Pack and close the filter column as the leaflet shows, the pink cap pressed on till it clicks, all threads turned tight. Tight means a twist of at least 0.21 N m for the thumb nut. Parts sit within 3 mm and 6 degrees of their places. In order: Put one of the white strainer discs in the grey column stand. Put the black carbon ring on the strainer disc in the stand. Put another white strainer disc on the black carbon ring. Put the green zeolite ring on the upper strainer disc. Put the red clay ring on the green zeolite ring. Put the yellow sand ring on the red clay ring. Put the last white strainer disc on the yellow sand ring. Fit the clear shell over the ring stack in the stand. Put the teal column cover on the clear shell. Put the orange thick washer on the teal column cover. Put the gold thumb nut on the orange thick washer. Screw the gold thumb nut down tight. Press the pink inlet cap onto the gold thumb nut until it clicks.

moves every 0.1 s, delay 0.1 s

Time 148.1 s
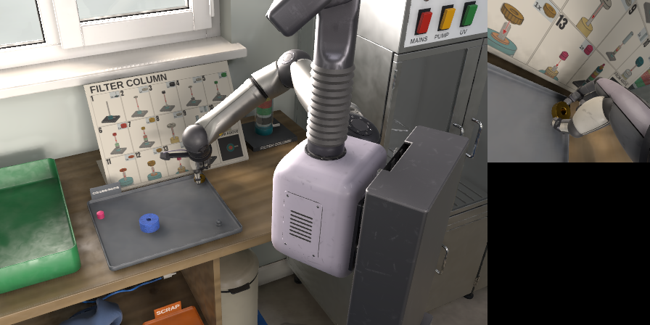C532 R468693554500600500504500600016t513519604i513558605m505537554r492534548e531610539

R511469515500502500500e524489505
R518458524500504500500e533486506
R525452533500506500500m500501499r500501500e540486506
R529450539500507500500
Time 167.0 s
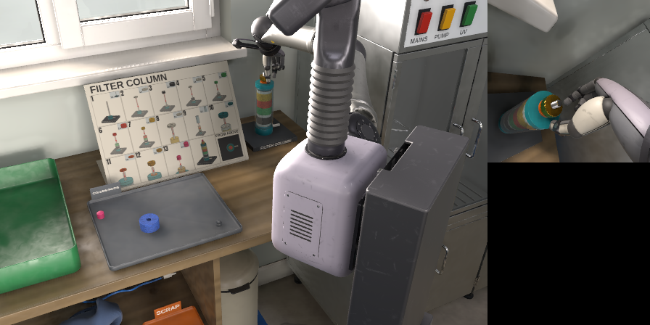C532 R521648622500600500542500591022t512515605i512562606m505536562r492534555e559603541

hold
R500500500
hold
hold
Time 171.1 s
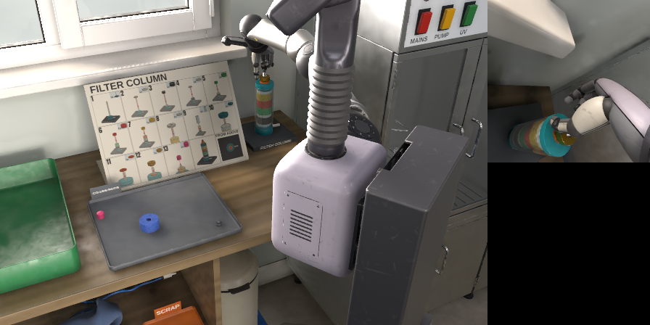C532 R511649627500600500542500591017t516520604i513564605m505536562r492534555e543605541

R499500470t497495501
R508500476t498496500
R513501486t499498500
R515501491
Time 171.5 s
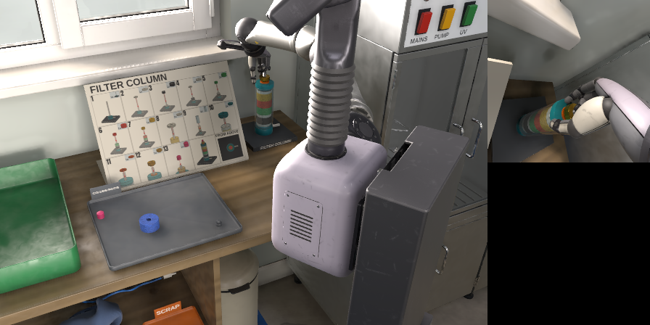C532 R511648620500600501542499591023t513515604i513566605m505536562r492534555e553601541

R516502491
R516501488i498494500
R511501485i498490500
R507501485i499488499
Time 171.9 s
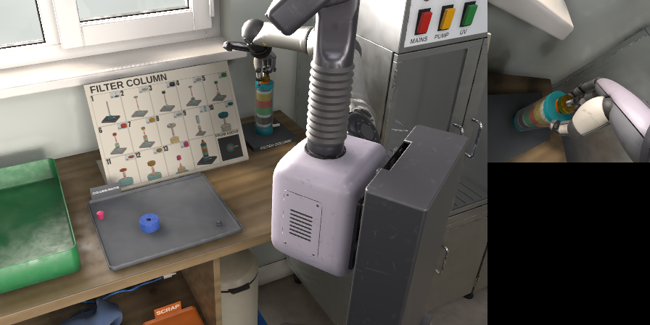C532 R516649617500600501542499591027t513515605i512572606m505536562r492534555e560602540

R508500491i500487499
R511500500i501486499
R512500516i502490499
R511500528i501497500
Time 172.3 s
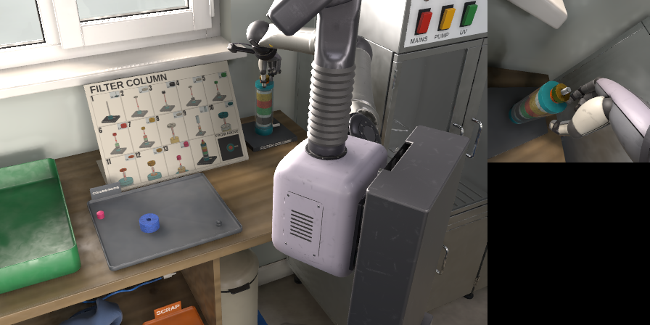C532 R519648615500600500542500591021t513515605i512560605m505536562r492533555e563602540

R507497525501499503500i501504501
R503493514502497506500i500506501
R501490504503493511500
R501490499504491515500
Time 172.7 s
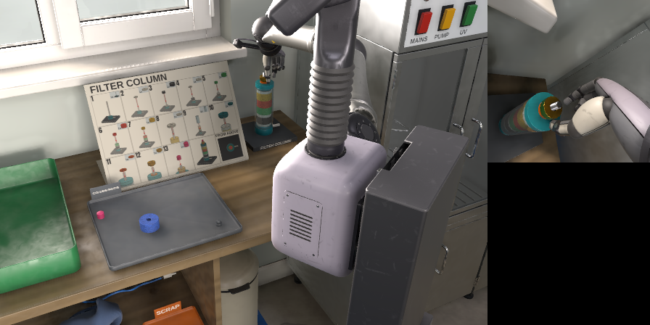C532 R521647622494600502539501592022t513515605i513563605m505536562r492534555e562603540

R500492497505489517500
R499493496506488519500
R498493496506488519500
R497493496505489519500
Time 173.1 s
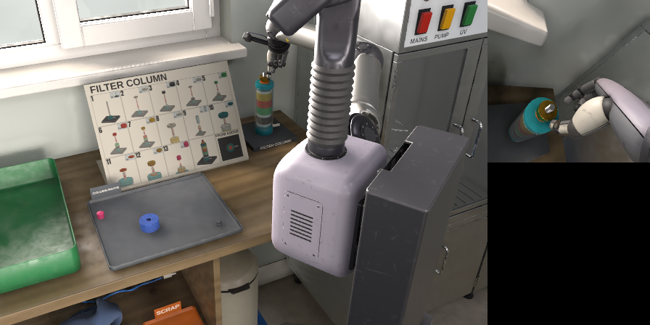C532 R520644622477597505528501596023t513515605i513564605m505536562r492533555e575609539

R497494496504491516500
R497496496503493512500
R498498497502495507500
hold
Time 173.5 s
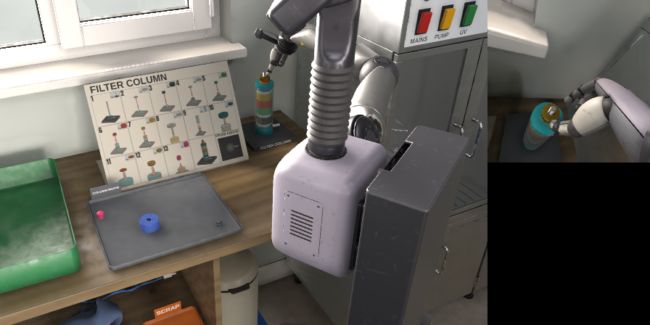C532 R519642621460592507518500598023t513515605i513564605m505536562r492534555e581616537

hold
hold
hold
Rt500499500i500502500m500500501
Rt500494501i501508501m499501510
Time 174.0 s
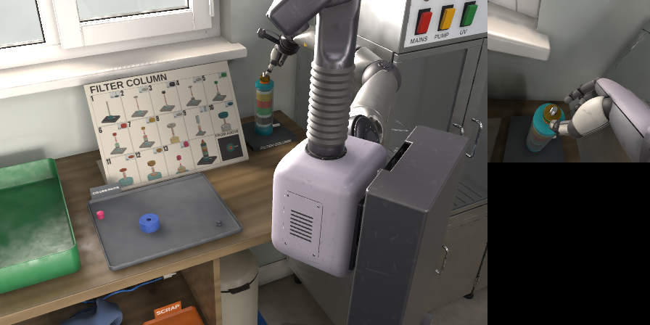C532 R519642621459591507517500599024t513514605i513565606m505536563r492533555e581616537

Rt500485501i504514501m499511528
Rt500479499i504520499m499537539
Rt500481498m500549532
Ri504511498m501537514
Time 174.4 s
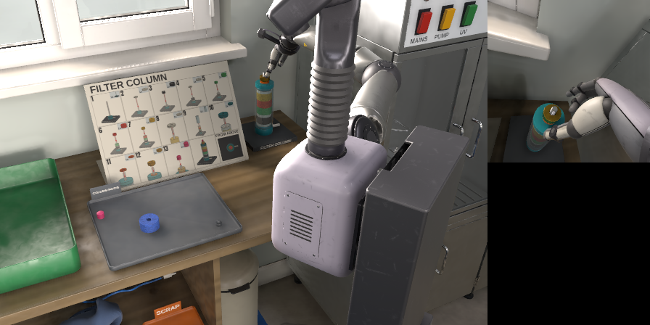C532 R519642621459591507517500599075t513493604i517585605m504575606r492533555e581616537

Rm501521502
Rm501510499
hold
hold
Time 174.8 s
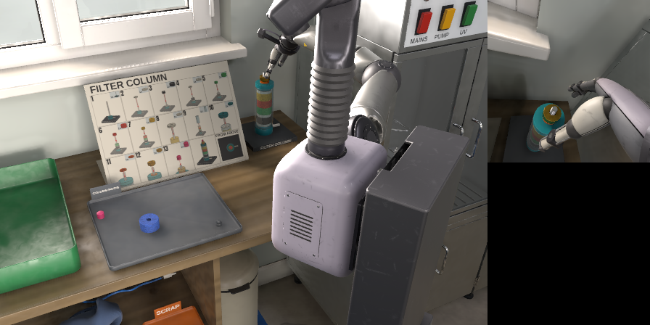C532 R519642621459591507517500599081t513490603i520589604m505589605r492534555e581616537

R498503499t500511501i500493501m500491500
R496506499t500516501i500488501m500488500
R495509499i500487500m500488500
R494509500t500511500i500489500m500488500
R495509500t500511500i500489500m500488500
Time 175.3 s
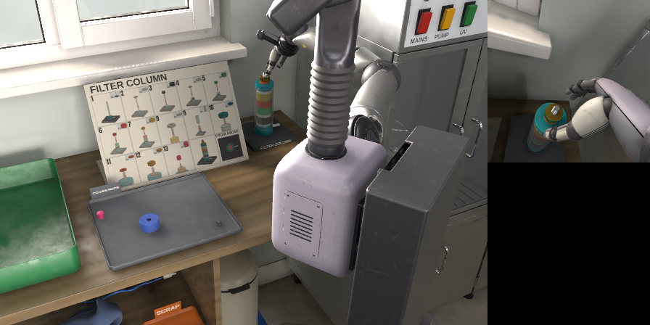C532 R518644621459591507517500599059t513505605i520576605m505577605r492534555e581616537

R495509500t500507500i500493500m500489500
R495510500t500505500i500495500m500495500
R495509500t500500499i500499500m500499500
Rt500505500i500497500m500498500r500500499
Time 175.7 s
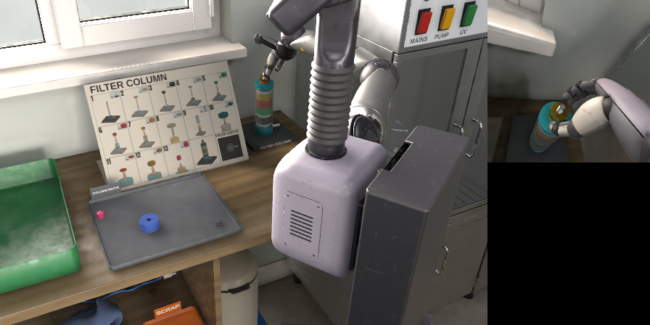C532 R516647621459591507517500599041t513513604i520567605m505566605r492534555e580615538

R498504499t500501500r500501500
Rt500503500
Rt500499500r500500501
hold
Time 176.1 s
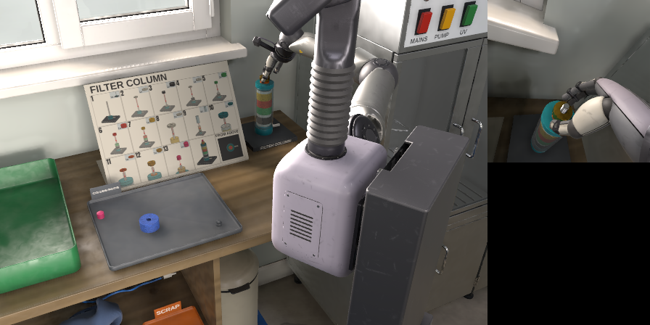C532 R516648621459591507517500599037t513515604i520564605m505564605r492534556e580615538

hold
Rt500504500i500495500m500495500
hold
Rt500505500i500495500m500495500
Rt500504500i500495500m500495500
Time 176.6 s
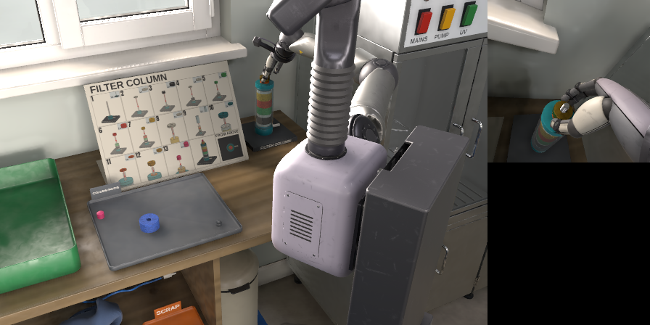C532 R516648621459591507517500599028t513518605i520559606m505559606r492534556e580615538

Rt500499500i500495500m500497500
Rt500501500i500499500m500499500
R499500499t501514496i499494498m500494497r500500498
Rt502528491i499488496m499488495
Rt504535486i498483495m499484493r500500497
Ri498484494
R499500499500503501500i498483494m500483493r500500498
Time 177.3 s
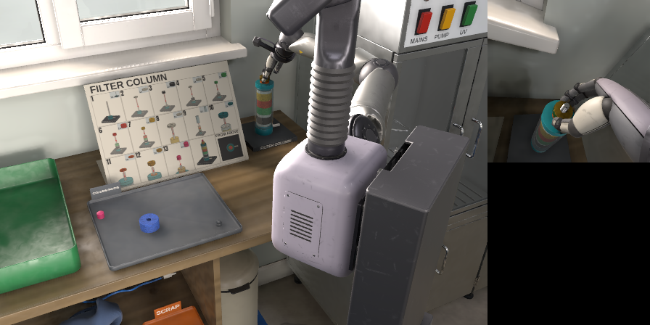C532 R516648621459591507517500599024t512520604i520557605m504557605r492534553e580615538

R499500499500507501500r500500498
R499500499501512500500m500484493r500500498
R499500499501514500500
R499500498501515500500t506534485r500500498
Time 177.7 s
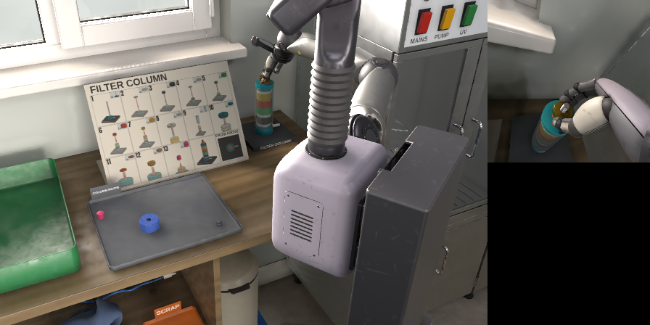C532 R516648621459591512529500596024t511520604i521556605m505557605r492534551e579615538

R499500498500516500500
R499500498500516500500
R499500498500516500500i496483494r500501498
R499500499500516500500
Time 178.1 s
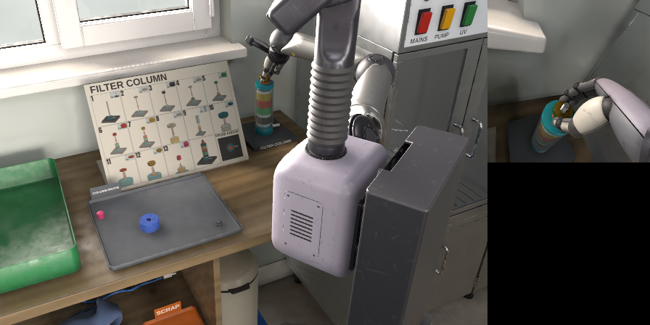C532 R516648621462591518543500590024t511521604i521557605m505557605r492534549e577612539

R499500498500516500500
R498500498501516500500
R498500498501516500500t507533486r500501499
R499500498500514500500
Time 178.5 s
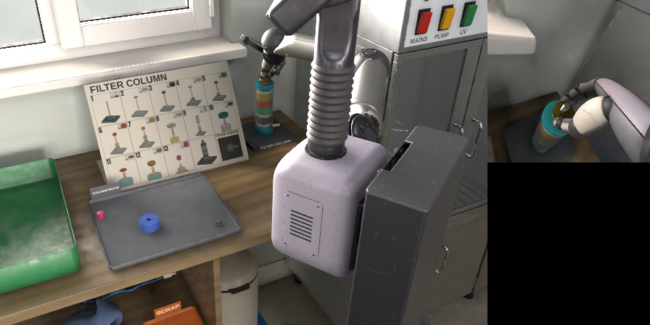C532 R516648621465590525558500581024t511521604i520557605m505558605r492535548e573609539

R499500499500511500500
R500500498500508499500
R500499498500506499500
R500500498500505500500
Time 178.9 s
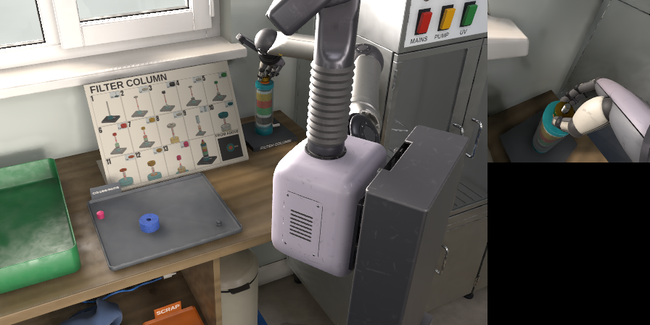C532 R515648622469591528567500574023t513521604i520556605m505558605r492536547e570607540

R500500498500505500500
R500500497500507500500
R500500497500510500500
R500500497500513500500
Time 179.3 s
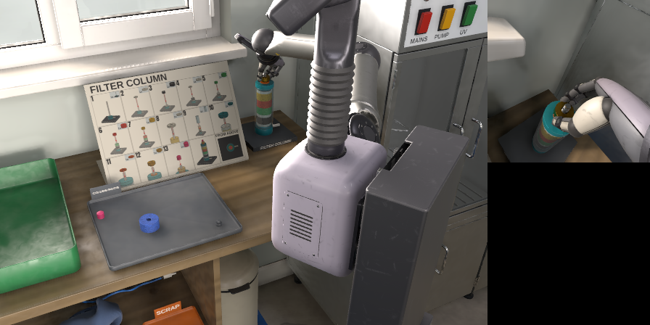C532 R515648622470591530571500570023t513521604i520556605m505558605r492536547e568605540

R499499497500515500500
R499499497500514500500
hold
hold
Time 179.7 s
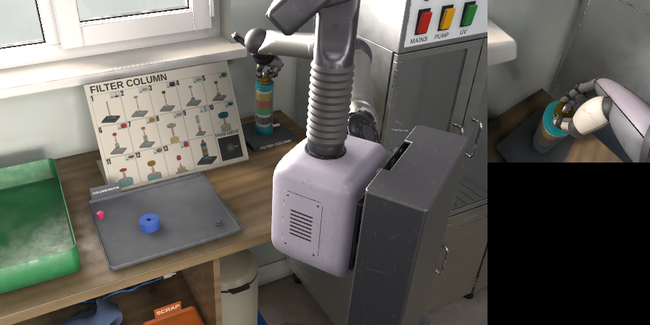C532 R515648622475591534581500559023t512521604i520556605m505559605r492536547e563603540

Rt507532486m499481492
hold
hold
R500500497500507500500
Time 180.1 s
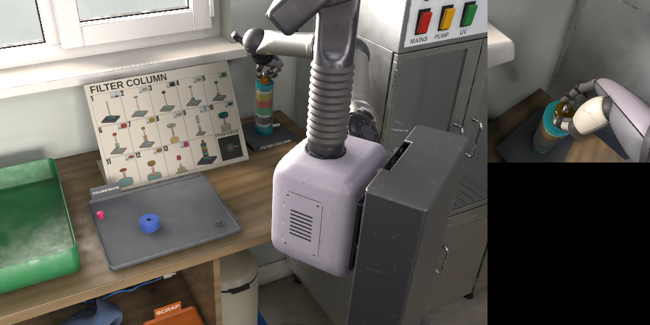C532 R515648622475591535582500558023t512522604i520556605m505559605r492536547e562603540

R500500497500514500500
R500500497500519500500
R499499497500521500500
R499499497500522500500
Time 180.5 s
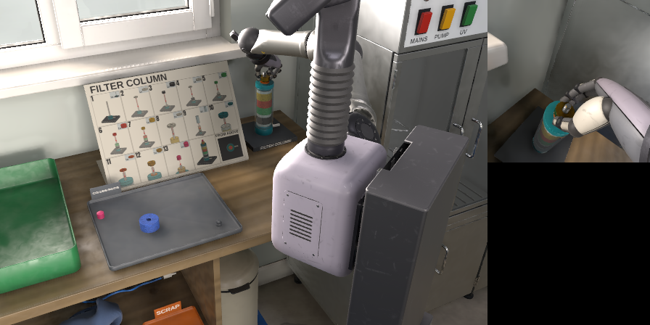C532 R515648622481591538590500544023t512522604i520556605m505559605r492536547e556602541

R499499496500522500500
R499500496500522500500
R499500496500521500500
R499500496500516500500t509532486m499480491
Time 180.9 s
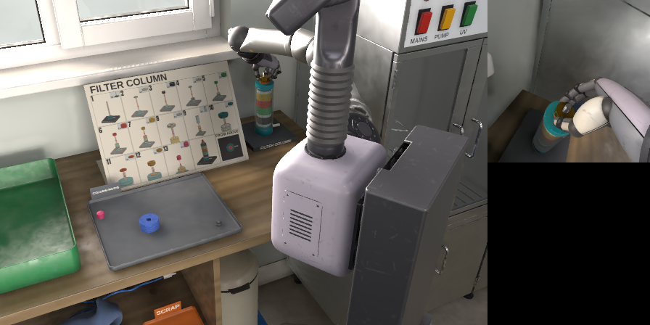C532 R515648622492590542598500519023t510522604i520556605m506559606r492536547e545603541

hold
hold
hold
hold
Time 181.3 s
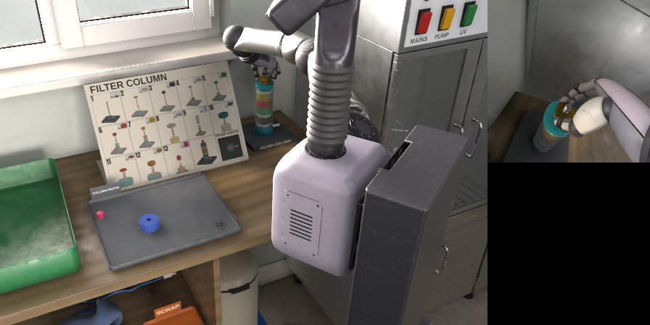C532 R515648622494590542599500515023t511522604i520556605m507559606r492536547e542604541

R500499498500500500500t511532486
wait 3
R500500498500500500500
hold
hold
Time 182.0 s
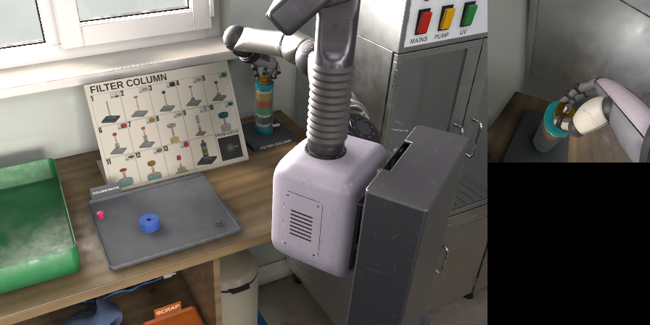C532 R515648622493590542599500516023t511522604i520555605m506559606r492536547e542604541

hold
Rt511531487i497485495
Rt506516496i499493498m499490497
Rt499500500i501500500m500500501
Rt494497500i501503500m500502500
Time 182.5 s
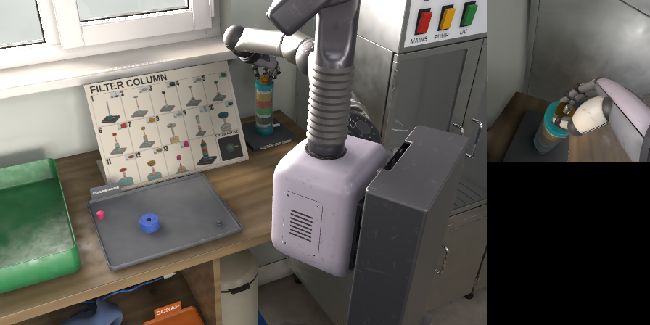C532 R515648622494590542599500516021t518523604i520554605m506559606r492536547e542604541

Rt494496500i500504500m500503500
Rt496496499i499504500m500504499
Rt498493499i499507500m500506499r500499502
Rt500494500i500506500m499504499r500499504
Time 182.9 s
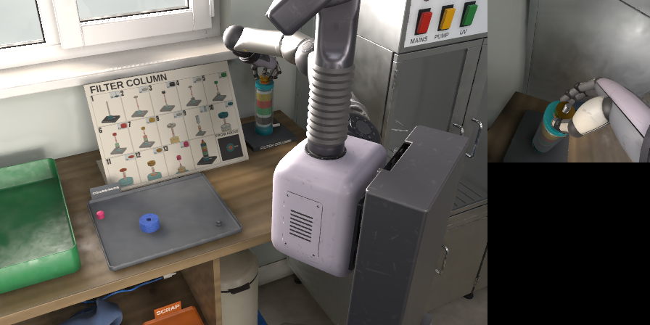C532 R515648622494590542599500515031t512518604i520560605m506563606r492536547e542604541

Rt501497501i500504500m499501500r500499504
Rm499499500r500499505
Rr500499504
R500498492500501500500m500499500r500499504
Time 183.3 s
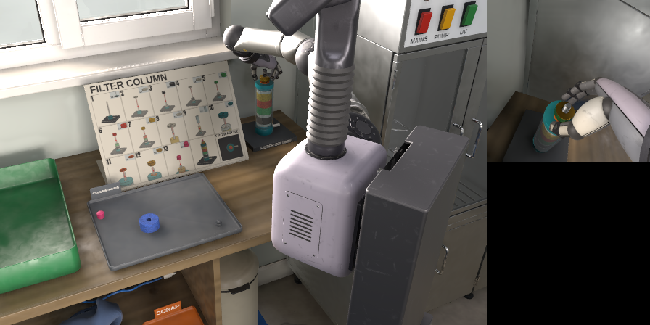C532 R515648622494590542599500515039t512513605i520565605m505565605r492534552e542604541

R500494480r500500502
R493493465499498499500
R483496453499493498500
R470502446498487496500
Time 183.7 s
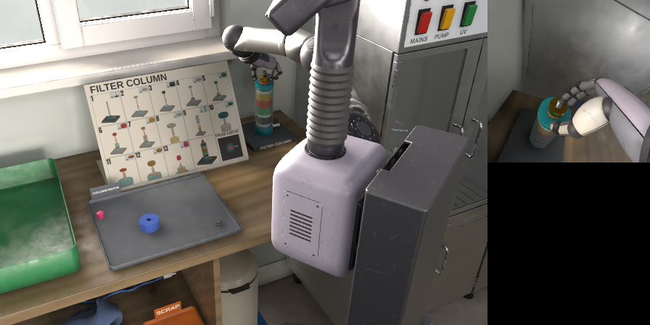C532 R514646615494591542599500516039t512514605i520565605m505565605r492534555e547600540

R461506444497482495500
R456510444497480495500
R454512446496478495500
R454513448496477495500
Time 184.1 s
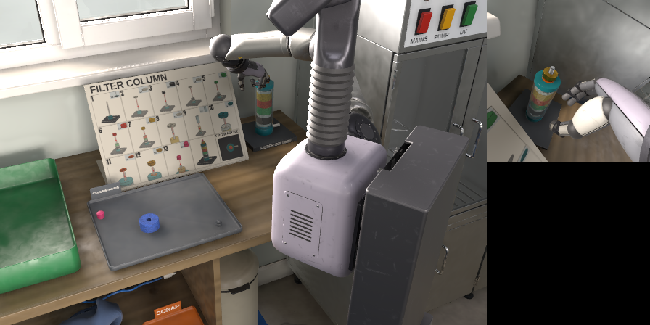C532 R501648598491592538594495534038t512514605i520565605m505565605r492534555e548596539

R454513451496476494500
R456514453496476494500
R457514455497477494500
R458514457497477494500
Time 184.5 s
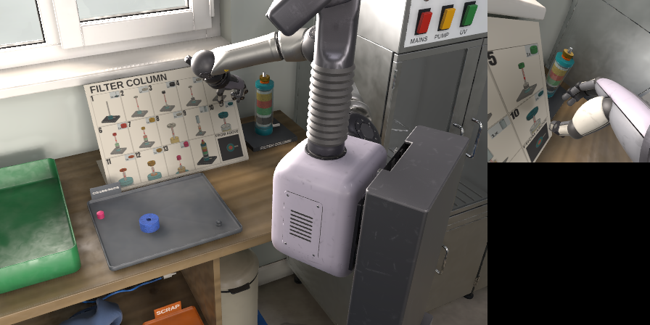C532 R486652583488594531581492558038t512514605i520565605m505565605r492534555e541594537

R459514459497477494500
R459514460496476494500
R459513460496476494500
R459514460496476495500
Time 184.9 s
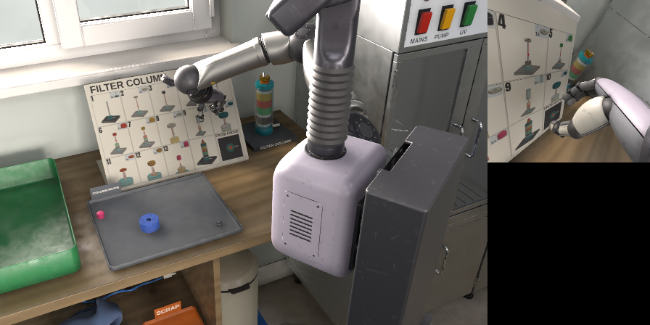C532 R472657570487596524563489577038t512514605i520565605m505565605r492534555e533593534

R459514460496476495500
R459515461496477495500
R459514461497477494500e472507489
R458515461497477494500
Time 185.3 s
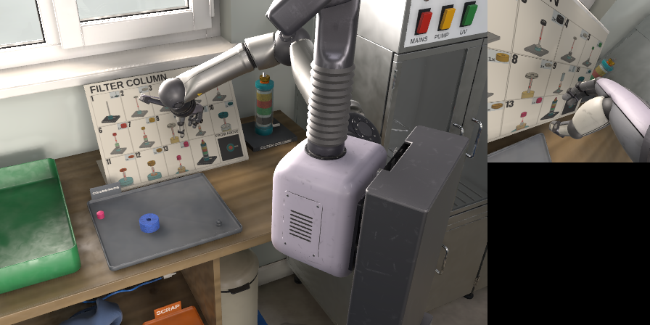C532 R456662556488598515536490593038t512514605i520565605m505565605r492534555e523594531

R457515460497476495500
R456516459496476495500
R456516458496476495500
R454518457497476494500
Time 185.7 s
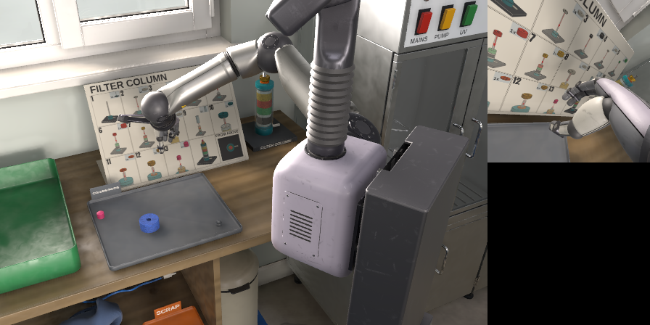C532 R442667543491599509510492599038t512514605i520565605m505565605r492534555e513597526

R452519456497476495500
R451520454497477495500
R450521453497478495500
R450523453497480495500
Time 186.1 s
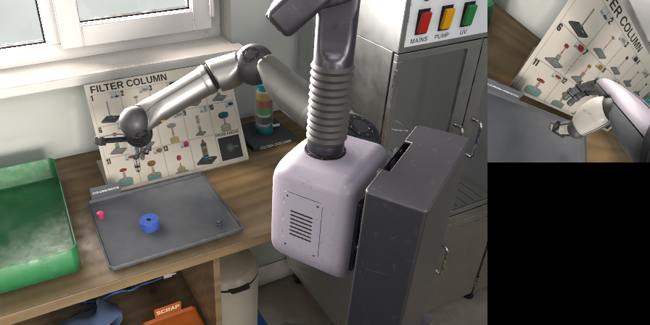C532 R428672531495600504486496599038t512514605i520565605m505565605r492534555e501603518

R451524453497481496500
R457524459498486497500
R466523467499491499500
R478517478
